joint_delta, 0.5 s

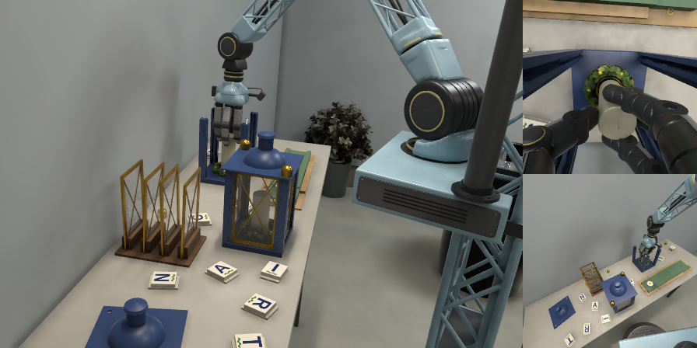R joints 24 38 18 105 -11 41 -109, 696 -99 137, -2 6 -100, -32 95 7, 37, tips 0 -23 174, 30 0 176, 0 37 178, -30 1 176. Torso joints 580. Camera -131 1209 651, 44 -81 -38, -87 -50 7

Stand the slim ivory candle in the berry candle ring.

R499509498500497491501485t500521491i500500500m500469490r500500500
